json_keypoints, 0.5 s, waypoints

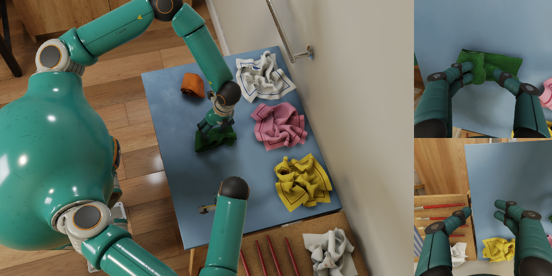R 429 -237 880, -1 0 -100, -1 100 0, 40, tips 0 -29 145, 12 28 147, -12 28 147. L 483 59 807, -13 -2 -99, 99 11 -13, 35, tips 0 27 145, 12 -25 147, -12 -25 147. Base. Camera 228 -532 2180, 15 38 -91, 96 -27 5
{"right": {"points": [430.3, -237.0, 1000.5, 429.5, -266.6, 880.4, 429.2, -206.5, 880.6], "thumb": [0.0, -29.2, 145.2], "index": [11.5, 28.2, 146.7], "middle": [-11.5, 27.9, 147.0]}, "left": {"points": [498.8, 60.9, 926.5, 510.4, 62.0, 803.9, 456.4, 56.1, 811.0], "thumb": [0.0, 26.7, 145.4], "index": [11.5, -25.1, 146.7], "middle": [-11.5, -25.3, 146.9]}, "base": [0.0, 0.0, 0.000]}

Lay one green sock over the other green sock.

{"right": {"points": [430.4, -237.1, 1000.4, 429.6, -266.8, 880.3, 429.2, -206.5, 880.6], "thumb": [0.0, -29.9, 144.9], "index": [11.5, 28.8, 146.5], "middle": [-11.5, 28.1, 146.9]}, "left": {"points": [461.5, 56.0, 921.8, 512.2, 61.0, 809.8, 459.1, 55.2, 798.8], "thumb": [0.0, 26.5, 145.4], "index": [11.5, -25.0, 146.7], "middle": [-11.5, -25.6, 146.8]}, "base": [-0.1, 0.0, 0.000]}
